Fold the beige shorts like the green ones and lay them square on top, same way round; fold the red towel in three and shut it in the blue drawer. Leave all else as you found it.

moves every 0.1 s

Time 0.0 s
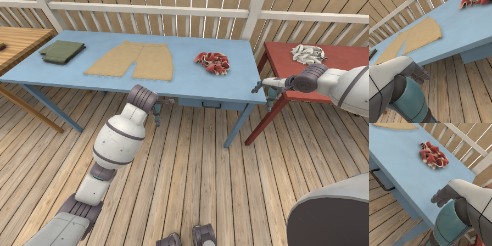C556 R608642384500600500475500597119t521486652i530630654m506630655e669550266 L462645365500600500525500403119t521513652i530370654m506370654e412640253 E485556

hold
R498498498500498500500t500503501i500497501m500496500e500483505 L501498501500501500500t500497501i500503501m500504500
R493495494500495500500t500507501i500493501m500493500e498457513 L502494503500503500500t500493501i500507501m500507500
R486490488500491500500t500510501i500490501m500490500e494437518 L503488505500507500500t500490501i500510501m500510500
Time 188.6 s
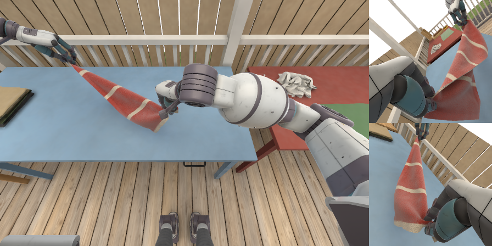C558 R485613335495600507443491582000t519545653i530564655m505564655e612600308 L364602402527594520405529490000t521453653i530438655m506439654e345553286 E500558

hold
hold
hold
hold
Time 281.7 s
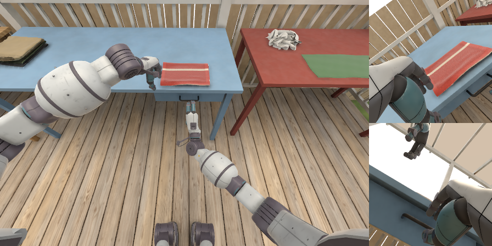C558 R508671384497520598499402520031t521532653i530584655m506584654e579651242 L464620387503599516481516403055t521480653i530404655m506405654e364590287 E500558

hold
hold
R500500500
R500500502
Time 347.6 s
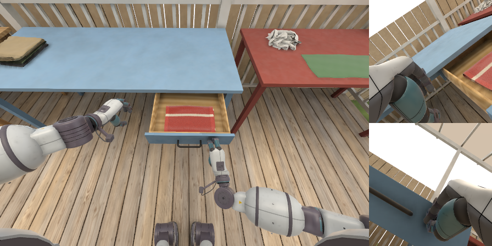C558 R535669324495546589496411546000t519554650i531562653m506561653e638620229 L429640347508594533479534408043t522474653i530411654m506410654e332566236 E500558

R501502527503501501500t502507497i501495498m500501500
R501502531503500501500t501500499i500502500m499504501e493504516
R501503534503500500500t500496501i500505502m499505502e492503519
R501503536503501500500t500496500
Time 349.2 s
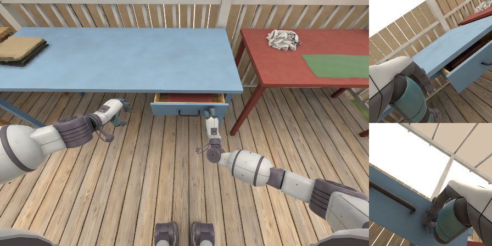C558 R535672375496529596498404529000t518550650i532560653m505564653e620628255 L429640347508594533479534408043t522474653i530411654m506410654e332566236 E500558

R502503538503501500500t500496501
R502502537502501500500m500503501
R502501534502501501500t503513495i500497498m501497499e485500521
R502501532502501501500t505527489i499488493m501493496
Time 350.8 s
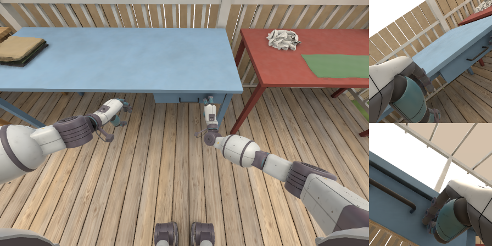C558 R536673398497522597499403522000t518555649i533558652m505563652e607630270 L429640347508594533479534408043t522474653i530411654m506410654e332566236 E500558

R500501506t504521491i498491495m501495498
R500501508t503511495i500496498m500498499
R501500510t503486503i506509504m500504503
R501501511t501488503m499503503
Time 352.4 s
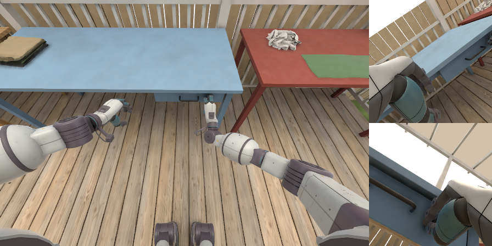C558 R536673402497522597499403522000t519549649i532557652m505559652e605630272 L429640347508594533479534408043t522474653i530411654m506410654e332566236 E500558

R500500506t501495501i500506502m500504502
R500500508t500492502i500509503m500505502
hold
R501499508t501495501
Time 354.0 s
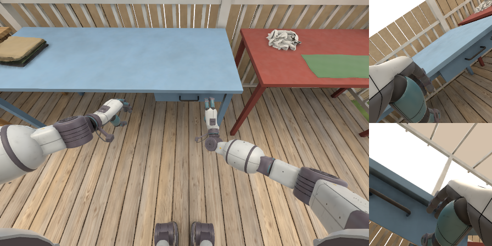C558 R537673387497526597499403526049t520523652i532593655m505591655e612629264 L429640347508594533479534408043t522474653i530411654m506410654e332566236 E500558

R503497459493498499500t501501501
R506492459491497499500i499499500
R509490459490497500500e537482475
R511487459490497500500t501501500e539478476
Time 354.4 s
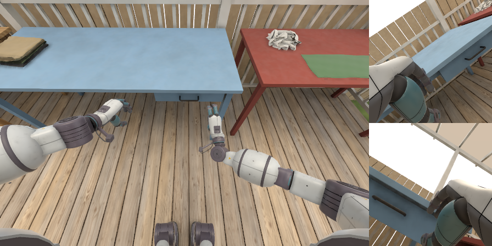C558 R539670370494539592497408539047t520524653i531592655m506591655e626625253 L429640347508594533479534408043t522474653i530411654m506410654e332566236 E500558

R512486460490497499500i500499500e537475477
R514484463490497499500t501501500i499499500m500499500e535473478
R514484467491497499500e532472481
R513486472492498499500e527475485
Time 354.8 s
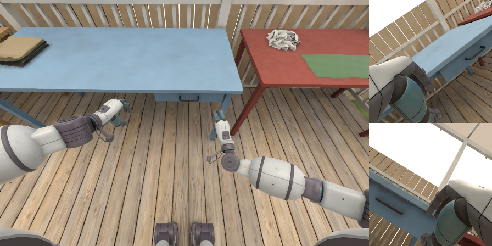C558 R544664355492552585494414551046t521525653i530591655m506591655e640614244 L429640347508594533479534408043t522474653i530411654m506410654e332566236 E500558

R511488477494498500500
R509490483495499500500
R507493489497499500500
R503496495
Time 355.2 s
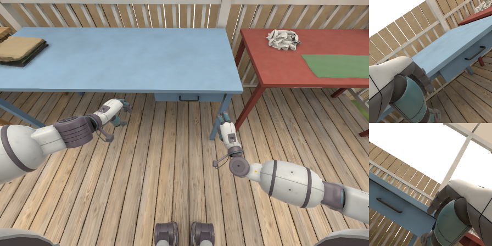C558 R548661348491557582493418557045t521525653i530591655m506590655e648606239 L429640347508594533479534408043t522474653i530411654m506410654e332566236 E500558

hold
R500500500
hold
hold
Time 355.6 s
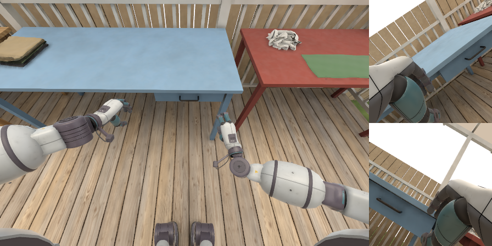C558 R548661348490557582493418556045t521525653i530591655m506590655e648606239 L429640347508594533479534408043t522474653i530411654m506410654e332566236 E500558

hold
hold
hold
hold
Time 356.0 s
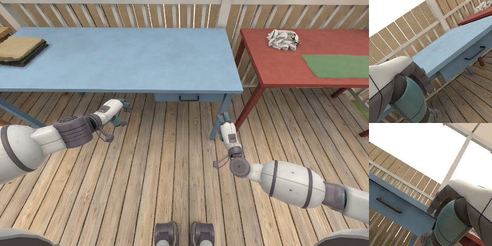C558 R548661348490557582493418556045t521525653i530591655m506590655e648606239 L429640347508594533479534408043t522474653i530411654m506410654e332566236 E500558

done
